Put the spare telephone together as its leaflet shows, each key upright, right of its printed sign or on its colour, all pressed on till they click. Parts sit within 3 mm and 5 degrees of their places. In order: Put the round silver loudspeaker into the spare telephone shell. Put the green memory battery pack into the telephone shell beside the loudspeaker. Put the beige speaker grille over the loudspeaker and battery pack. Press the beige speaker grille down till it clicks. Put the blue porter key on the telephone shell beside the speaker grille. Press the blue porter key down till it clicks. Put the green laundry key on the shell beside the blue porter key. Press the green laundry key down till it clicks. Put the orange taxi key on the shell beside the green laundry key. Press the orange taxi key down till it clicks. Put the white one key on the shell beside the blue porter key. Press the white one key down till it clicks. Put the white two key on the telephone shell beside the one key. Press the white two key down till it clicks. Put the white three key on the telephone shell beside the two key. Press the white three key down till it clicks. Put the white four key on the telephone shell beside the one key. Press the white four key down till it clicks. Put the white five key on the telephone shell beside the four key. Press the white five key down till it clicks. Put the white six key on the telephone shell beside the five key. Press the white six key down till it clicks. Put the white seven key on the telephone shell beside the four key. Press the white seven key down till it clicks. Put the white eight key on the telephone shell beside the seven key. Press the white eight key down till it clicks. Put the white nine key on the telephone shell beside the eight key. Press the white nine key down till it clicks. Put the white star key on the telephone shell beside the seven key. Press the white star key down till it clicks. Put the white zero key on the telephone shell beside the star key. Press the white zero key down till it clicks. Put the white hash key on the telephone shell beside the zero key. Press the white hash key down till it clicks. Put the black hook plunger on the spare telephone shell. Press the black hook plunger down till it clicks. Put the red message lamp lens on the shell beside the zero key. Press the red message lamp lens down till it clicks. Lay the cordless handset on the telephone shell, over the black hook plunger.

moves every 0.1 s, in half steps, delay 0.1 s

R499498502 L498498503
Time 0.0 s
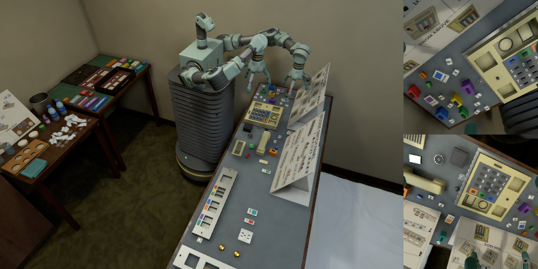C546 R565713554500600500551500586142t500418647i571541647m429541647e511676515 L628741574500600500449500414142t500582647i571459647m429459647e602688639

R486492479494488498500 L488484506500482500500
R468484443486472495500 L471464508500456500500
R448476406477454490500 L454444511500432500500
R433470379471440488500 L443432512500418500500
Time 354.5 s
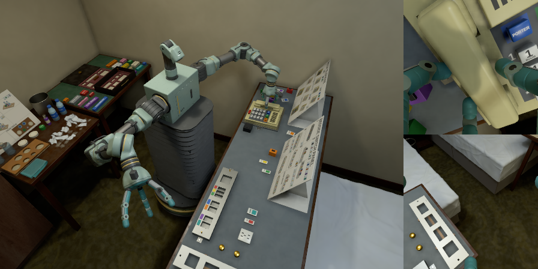C546 R449686348538549421411544485142t500418647i571541647m429541647e382701427 L599781591500600500458500409055t500540647i528482645m472482645e560714650

hold
hold
L499492502
L499484502
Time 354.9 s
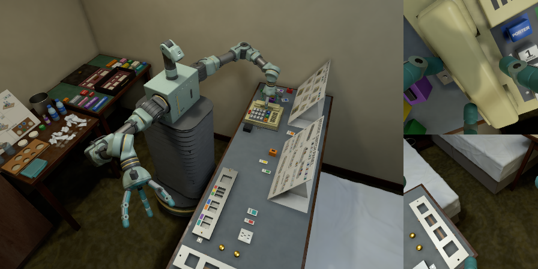C546 R449686348538549421411544485142t500418647i571541647m429541647e382701427 L599781591500600500459500409069t500543647i536479646m463479646e560714650

L499466502
L499444502
L499440502i501500500
L499456502
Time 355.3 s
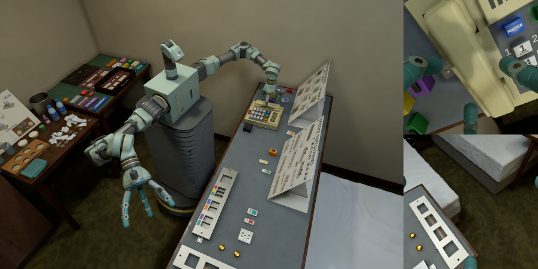C546 R449686348538549421411544485142t500418647i571541647m429541647e382701427 L599775591501600500458500409069t500543647i536479646m463479646e559713650

hold
hold
hold
hold
L502478474t500504500i504498500m496498500
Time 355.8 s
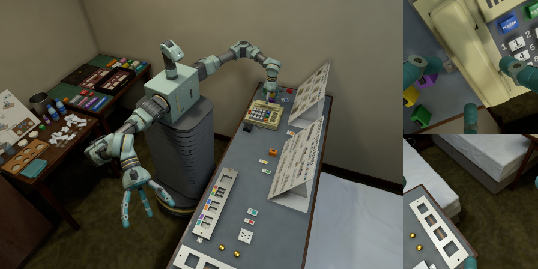C546 R449686348538549421411544485142t500418647i571541647m429541647e382701427 L599771591500600500458500409069t500543647i537479646m463479646e559711650

L506458442t500513500i511494500m489494500
L510436410t500520500i518490500m482490500
L512426394t500522500i520488500m480488500
L513420390
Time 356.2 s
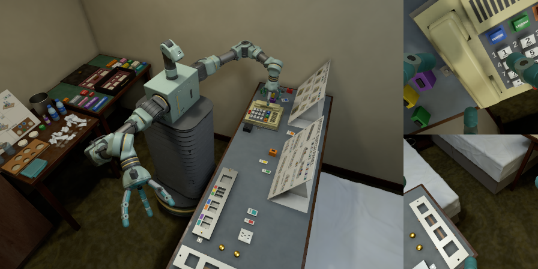C546 R449686348538549421411544485142t500418647i571541647m429541647e382701427 L600765582500600500458500409100t500559647i550471647m450471647e565707640

L512422391
L509428404
L509440419m499500500
L504460448
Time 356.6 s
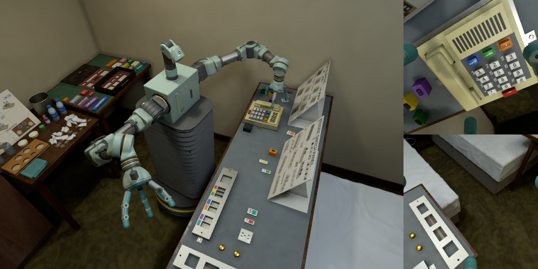C546 R449686348538549421411544485142t500418647i571541647m429541647e382701427 L602754566500600500459500409123t500569647i560465647m440465647e570701628

L502478474
hold
hold
hold
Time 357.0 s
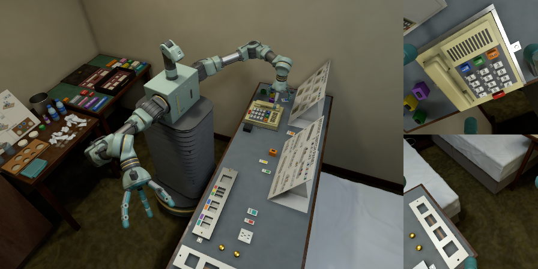C546 R449686348538549421411544485142t500418647i571541647m429541647e382701427 L603749559500600500459500409123t500570647i560465647m439465647e571698622

hold
hold
hold
hold
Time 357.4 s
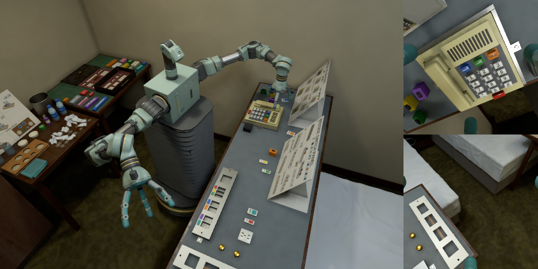C546 R449686348538549421411544485142t500418647i571541647m429541647e382701427 L603749559500600500458500409123t500570647i560465647m439465647e571698622

hold
hold
hold
hold
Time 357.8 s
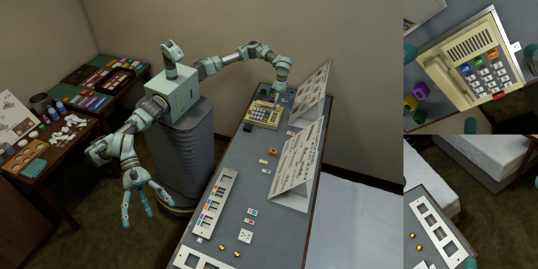C546 R449686348538549421411544485142t500418647i571541647m429541647e382701427 L603749559500600500458500409123t500570647i560465647m439465647e571698622

done
